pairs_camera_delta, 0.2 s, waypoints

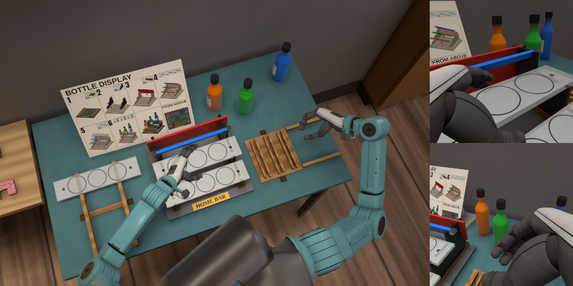R 291 -36 1340, -61 50 62, -35 -87 35, 21, tips 15 29 125, 21 64 125, 5 64 125. L -60 92 1455, 64 14 76, 9 96 -25, 94, tips 19 -22 125, 24 -129 111, 4 -132 118. Base. Camera 1493, 1 -38 -93

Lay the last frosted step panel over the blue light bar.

R: grip=-1 thumb thumb_x=+0 thumb_y=+0 thumb_z=+0 index index_x=+0 index_y=+0 index_z=-1 middle middle_x=+0 middle_y=-1 middle_z=-1 | L: position x=+2 y=+1 z=-11 grip=+1 thumb thumb_x=-1 thumb_y=+1 thumb_z=+0 middle middle_x=-1 middle_y=+0 middle_z=+0
